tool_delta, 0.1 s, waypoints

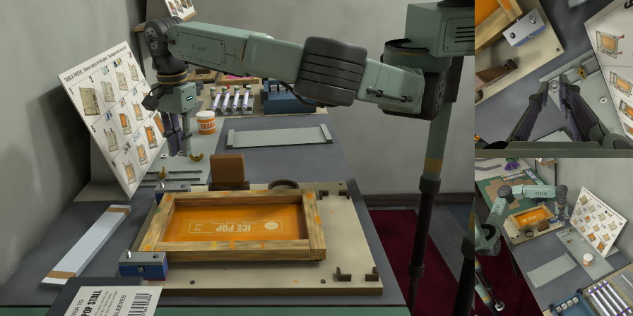R -152 355 844, 0 100 1, -82 -1 57, 18. Base. Camera 454, -3 42 91, 100 7 0

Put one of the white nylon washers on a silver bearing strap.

R527487494500500500493 B500500500
